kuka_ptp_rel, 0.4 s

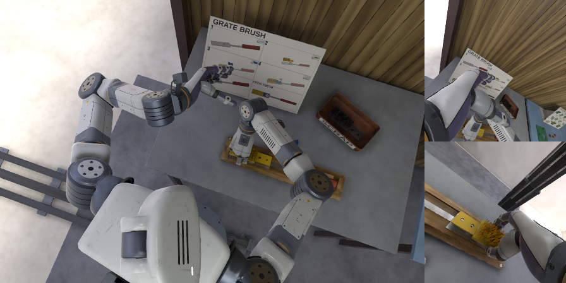R joints 61 12 -87 73 89 -102 -128, 437 -51 57, 5 -2 -100, -98 -19 -4, 46, tips 15 17 124, 24 78 126, 6 78 125, -10 43 56, -22 42 51. L joints 53 37 -38 144 34 -94 139, 478 61 451, 44 -83 -35, -80 -54 27, 96, tips 15 12 123, 21 -106 124, 4 -106 125, -13 -107 122, -28 -104 102. Torso joints 838. Base. Camera 121 -81 1300, 22 12 -97, 50 -86 1

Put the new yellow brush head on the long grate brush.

R: PTP_REL {A1 -0.84, A2 -1.01, A3 -0.30, A4 -2.87, A5 -0.14, A6 0.17, A7 -1.85}
R: GRIP(31.2)
